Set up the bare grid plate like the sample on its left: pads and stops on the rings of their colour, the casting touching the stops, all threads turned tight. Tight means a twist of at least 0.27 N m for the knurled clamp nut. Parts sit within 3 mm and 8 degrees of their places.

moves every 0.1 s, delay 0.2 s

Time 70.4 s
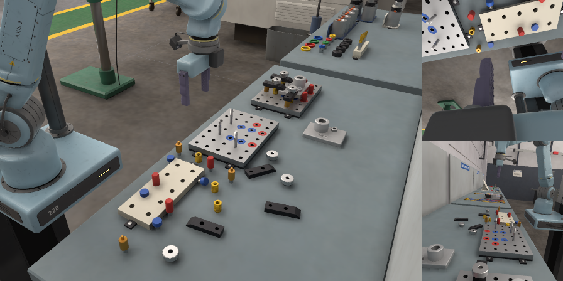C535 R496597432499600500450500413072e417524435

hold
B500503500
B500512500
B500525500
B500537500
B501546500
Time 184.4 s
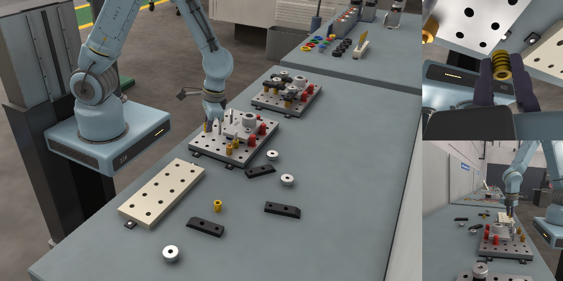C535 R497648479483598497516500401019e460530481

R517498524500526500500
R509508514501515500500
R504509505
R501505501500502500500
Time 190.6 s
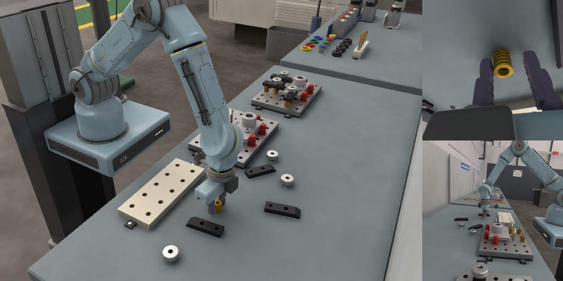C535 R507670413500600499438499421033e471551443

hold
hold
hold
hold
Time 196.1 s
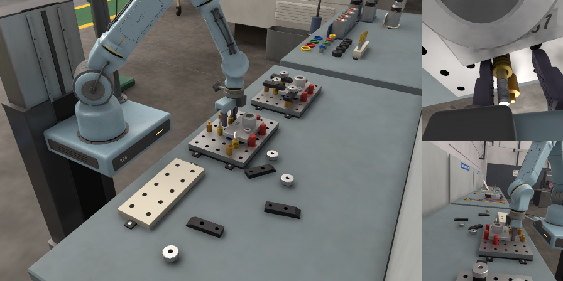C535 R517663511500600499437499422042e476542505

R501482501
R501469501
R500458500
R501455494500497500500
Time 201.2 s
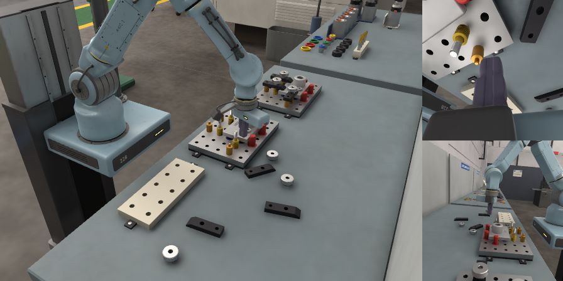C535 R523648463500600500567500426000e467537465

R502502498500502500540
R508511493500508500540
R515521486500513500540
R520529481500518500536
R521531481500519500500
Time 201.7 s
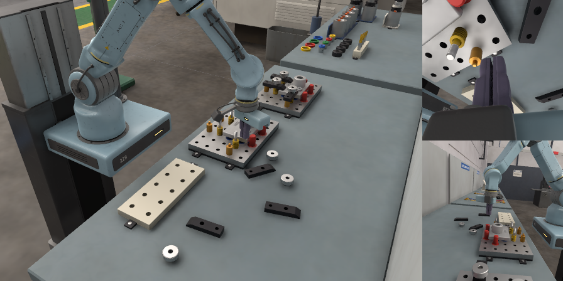C535 R525650462500600500563500423007e469539464

R514528487500513500500
R507522493500506500500
R502511498
R501503500500501499500
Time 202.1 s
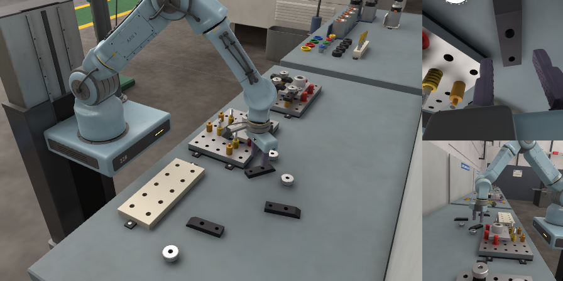C535 R532661455500600500544500410043e479549461

hold
hold
R500504499
R500508498500500501500
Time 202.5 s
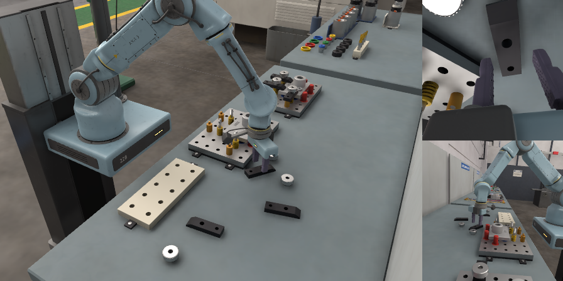C535 R533666455500600500541500409043e481551460

R500512498
R500512499
R501510499
R501507499
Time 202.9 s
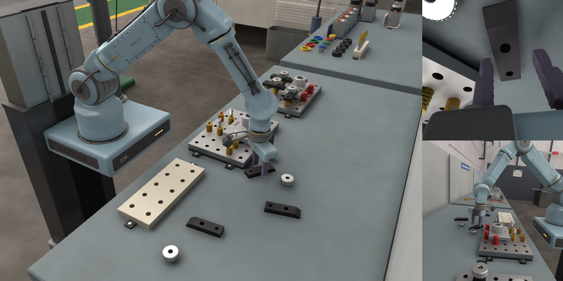C535 R533669454499600500541500409043e483553460

R500503499
hold
hold
hold
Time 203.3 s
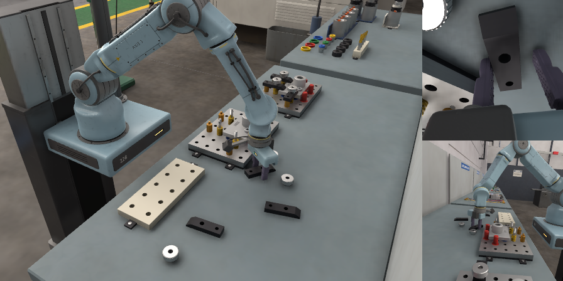C535 R534672454499600500541500409043e484555459

R500500500500500500460
R500500500500500500460
R500500500500500500461
hold
hold
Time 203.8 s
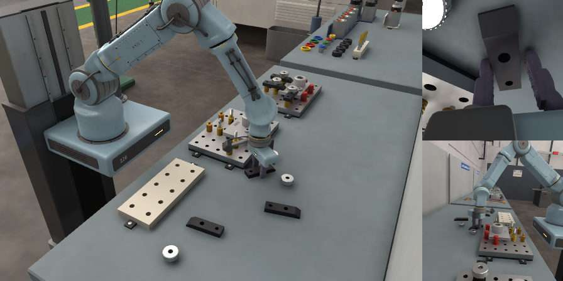C535 R533672453499600500541500409028e484555459

hold
R500492500
R500477500
R498462502500498499500
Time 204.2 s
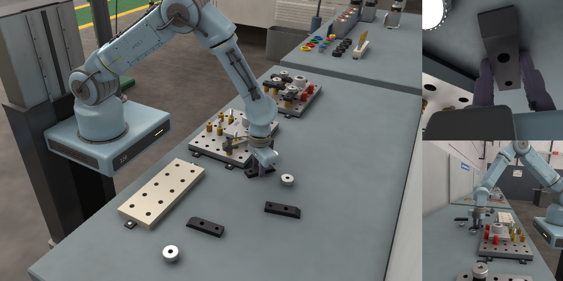C535 R533672453499600500541500409027e484555459

R493454507500494500500
R484457515500486500500
R475468524500477500500
R468478530499472500500
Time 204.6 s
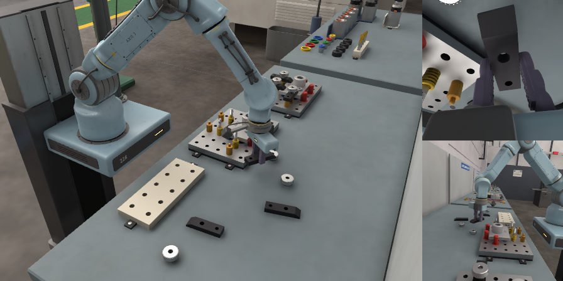C535 R533661454500600500543500410027e477546461

R466482532499470500500
R470489528500473500500
R480502519501482500500
R490509510501491500500
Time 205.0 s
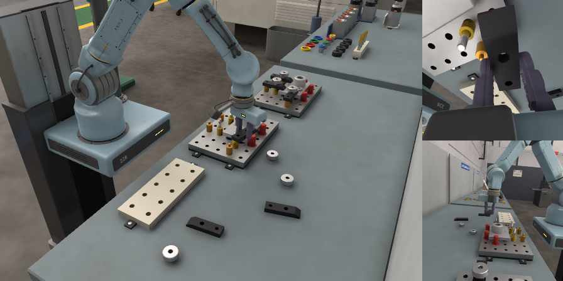C535 R521647465500600499572499430027e464535466

R496506504500496500500
R499502501
hold
hold
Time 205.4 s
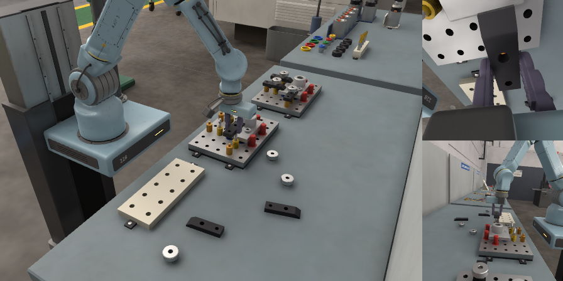C535 R513648472500600500586500449027e461533467

hold
R502501500499501501500
R502504501
R502505501
R500505500
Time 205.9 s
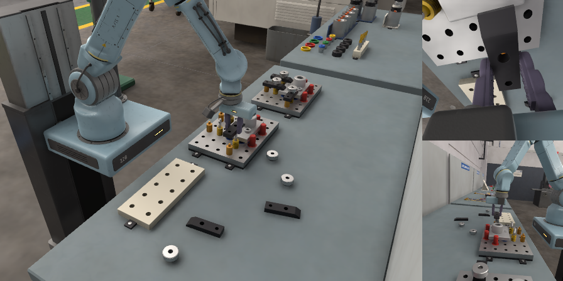C535 R513649472500600499586500449027e462533467

R500507500
R500509500
R500509500500501500500
R500509500
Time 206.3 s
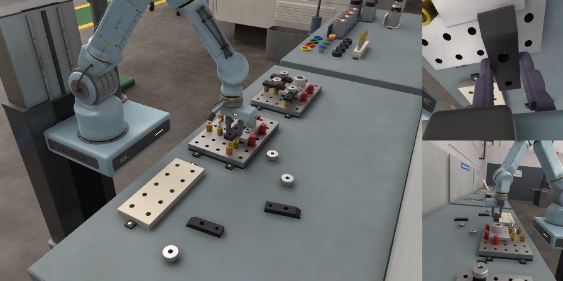C535 R514652472499600499586500449027e465535467

R500508500
R500507500
R500506500
R500507500
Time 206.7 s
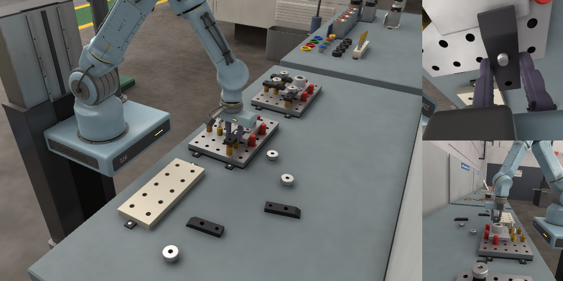C535 R514655472499600499586500448027e468537467

R500504500
hold
hold
R500501500500500500514
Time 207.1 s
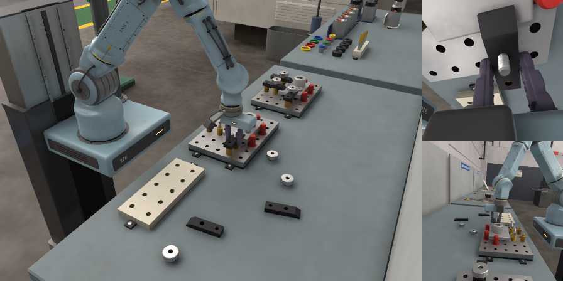C535 R514658472499600499586500448027e469538467

hold
hold
hold
hold
hold
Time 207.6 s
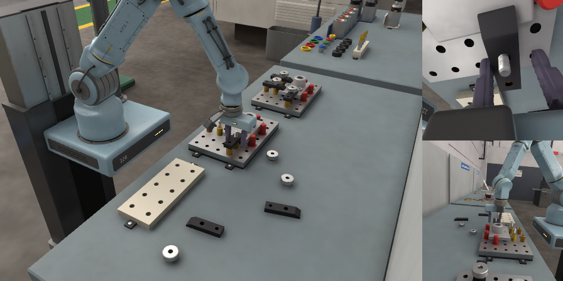C535 R514659472499600499586500448042e470539467

R500494500
R499482500
R503477492500505500500
R511480479500513500500
R519491466501521500500
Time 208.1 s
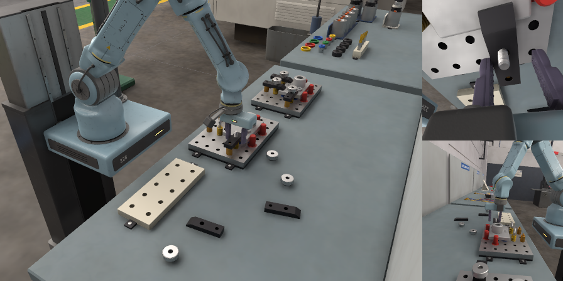C535 R513655472499600499586500448042e467537467

R524501458501527500500
R525508455500529500500
R526509454500529499500
R526509454500529499500
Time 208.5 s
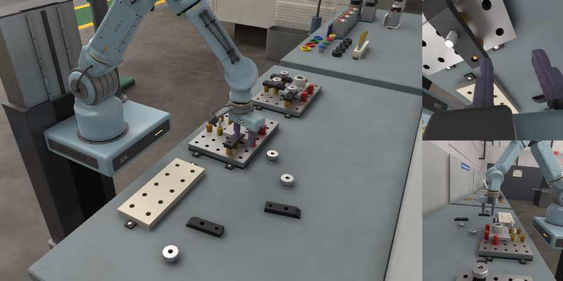C535 R521650459499600500567501426042e467538462

R526509453500530499500
R526509454500530500500
R525509454500529500500
R525510455500529500500
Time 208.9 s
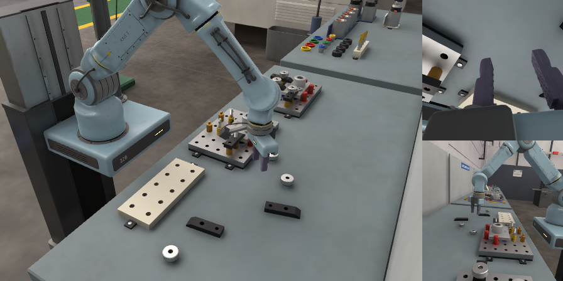C535 R533655439500600500527500404042e475548454

R524512455500528500500
R519517466499522499500
R510523482499511499500
R503519496500503500500
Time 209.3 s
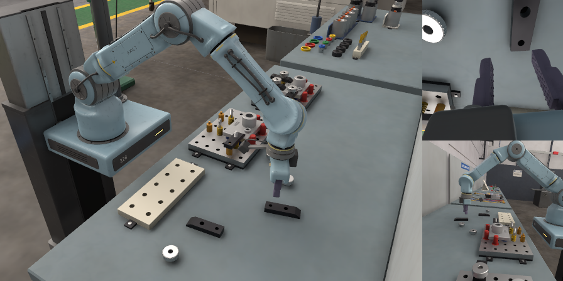C535 R543658422499600501489501401042e483561448

R500509499500501500500
R500502500
hold
hold
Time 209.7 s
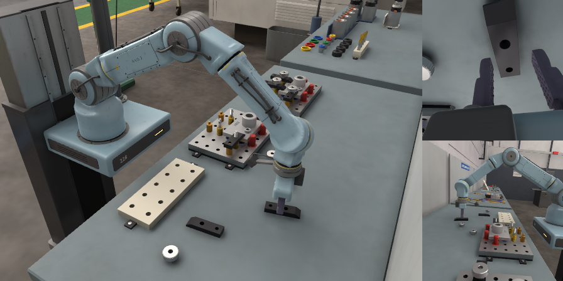C535 R547667415500600500473500404042e487568445

R500503501500499500500
R501507501500498500500
R501510500
R500510499
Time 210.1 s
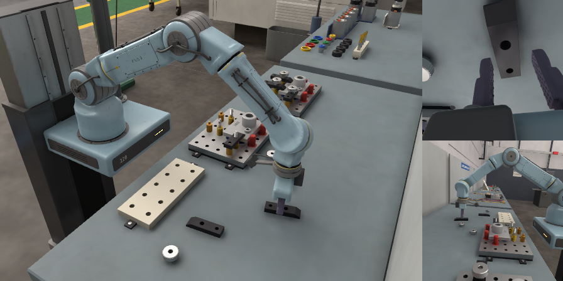C535 R547667415500600500474500403042e487569445

R499509499
R500507499
R500503499
hold
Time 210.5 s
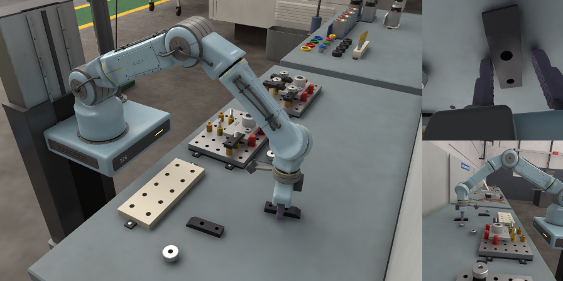C535 R547672415500600500475500403042e488571444

hold
hold
R500500500500500500460
hold
hold
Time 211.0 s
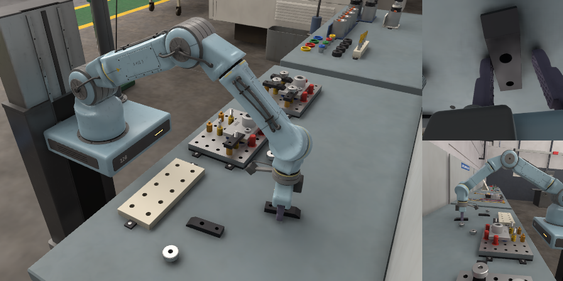C535 R547672414500600500475500403042e488572444

hold
hold
hold
R500497501
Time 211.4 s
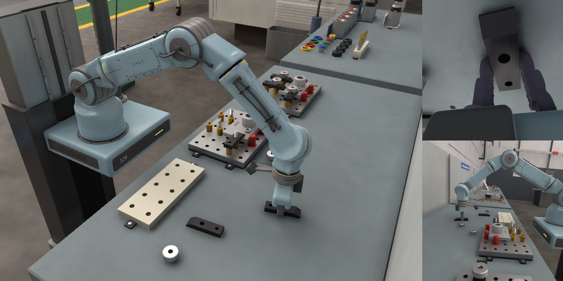C535 R547672414500600500475500403028e488572444

R499484503
R496470508500501500500
R488470524500502500500
R481479540500504500500
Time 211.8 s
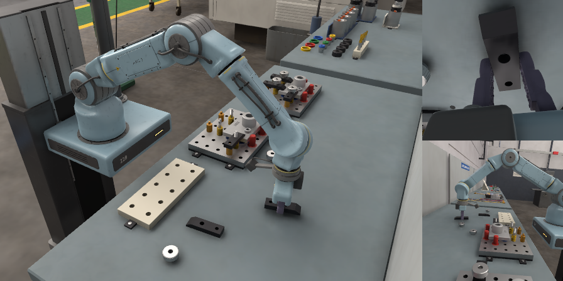C535 R547668415500600500474500403028e488570445

R477483548500505500500
R476484548500504500500
R477485547500504500500
R477484548500504500500
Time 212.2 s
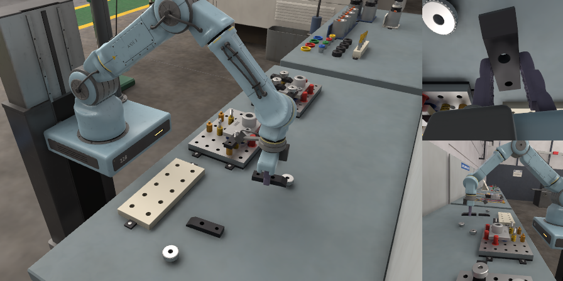C535 R538658432501600500469500405028e482555454

R477484549500505501500
R477485548500505501500
R477485548500504500500
R477484547500504500500
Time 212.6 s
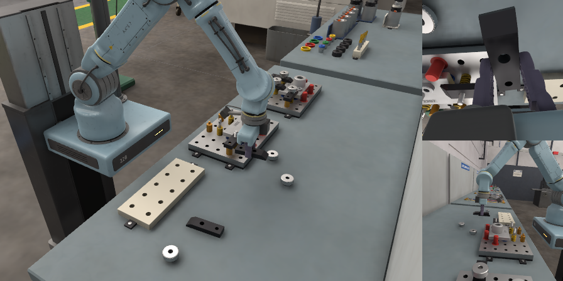C535 R527652453500600500462500408028e474542468

R477484547500504500500
R477485548501504500500
R477485548501505501500
R478486547500505501500
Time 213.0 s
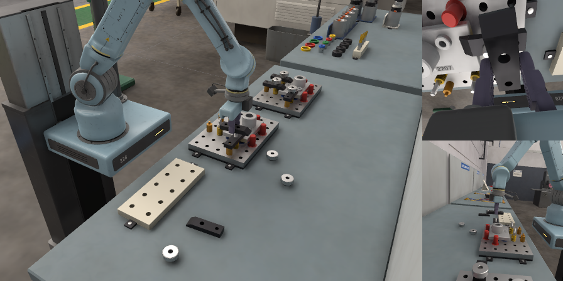C535 R517645474501600499456500410028e465532481

R480493543500504500500
R482503537500503500500
R490515521
R497522507
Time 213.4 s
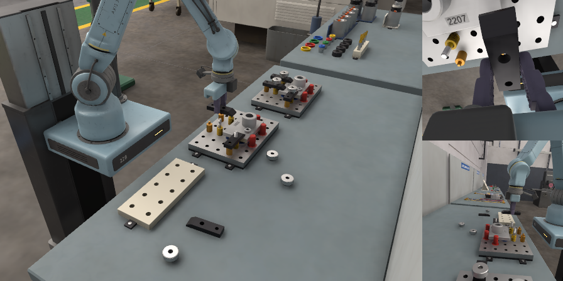C535 R508641492501600500450500413028e455527491

R501517500
R501507500
hold
hold
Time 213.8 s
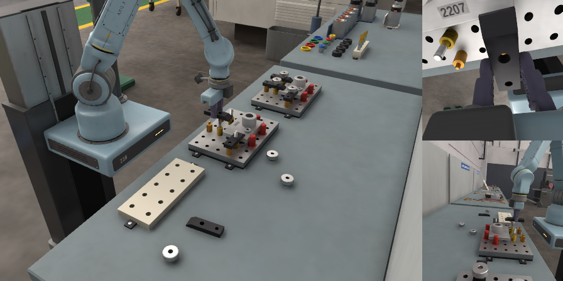C535 R505648497500600500449500414028e459529494

R499501498500500501500
R499503498
R500504499500500501500
R500505500
R500507499
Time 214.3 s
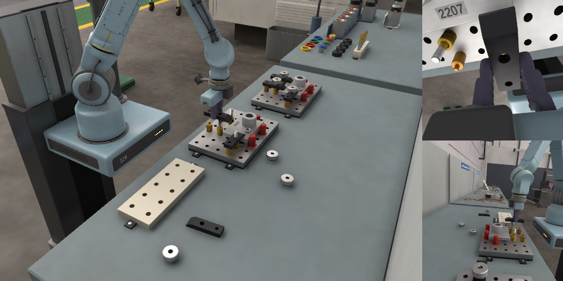C535 R505649497499600500449499414028e460529494

R500509499
R500509500
R500509500
R500508500
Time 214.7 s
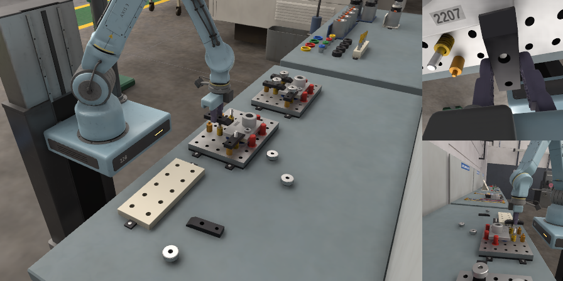C535 R505653496499600500449499414028e463531494

R500507500
R499507500
R500506500
R500504500
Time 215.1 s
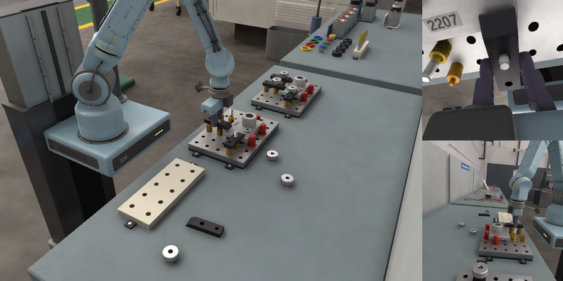C535 R505656496499600500449499414028e467533494

hold
hold
R500502500500500500514
hold
hold
